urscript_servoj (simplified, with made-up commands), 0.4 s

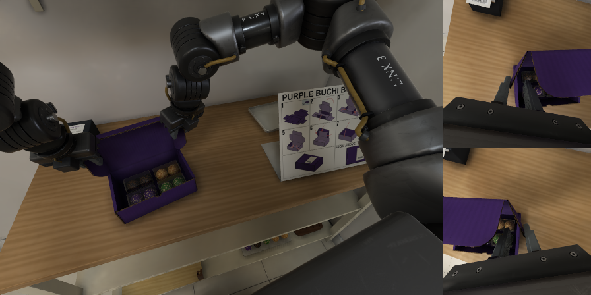R joints 114 18 -111 105 -61 -3 -25, 587 -97 188, 38 14 -91, 36 -93 0, 28. L joints 118 23 -115 114 -62 -5 -11, 563 146 188, 40 -7 -91, -18 -98 0, 28. Torso joints 746. Base. Head -24 46. Camera 124 -32 584, 64 -28 -72, -40 -91 0
right: servoj([1.9903, 0.3229, -1.9433, 1.8314, -1.0679, -0.0565, -0.4324])
right: rq_move(190)
left: servoj([2.0596, 0.3930, -2.0146, 1.9845, -1.0887, -0.0957, -0.1859])
left: rq_move(191)
set_torso([0.746])
set_base([0.000, 0.000, 0.0000])
set_head([-0.4166, 0.8026])

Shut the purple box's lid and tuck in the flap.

right: servoj([2.0293, 0.4406, -1.9648, 1.8316, -0.9613, 0.0706, -0.8346])
left: servoj([2.1030, 0.5391, -2.0270, 2.0045, -0.9808, -0.0005, -0.6131])
set_base([0.000, 0.000, 0.0002])
set_head([-0.4139, 0.8020])
